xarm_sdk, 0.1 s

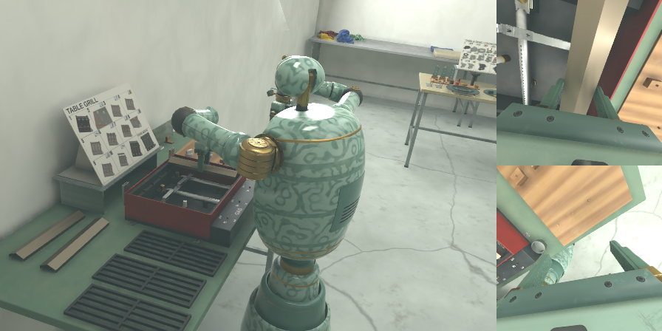R 390 -395 240, 1 0 -100, -1 -100 0, 110. L 507 -38 120, 0 0 -100, 34 -94 -1, 56. Base. Camera -605 1253 925, 52 -75 -42, -79 -60 10
right.set_servo_cartesian([390.2, -394.7, 240.1, 179.9, -0.6, -0.3])
right.set_gripper_position(850)
left.set_servo_cartesian([507.2, -37.9, 120.3, -179.7, 0.0, 19.6])
left.set_gripper_position(430)
base.move(0.0, 0.0, 0.0)

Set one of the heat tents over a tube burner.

right.set_servo_cartesian([390.1, -394.7, 240.2, 179.9, -0.6, -0.3])
left.set_servo_cartesian([506.3, -37.6, 110.8, -179.7, -0.1, 19.6])
left.set_gripper_position(352)
base.move(-0.1, 0.1, 0.0)
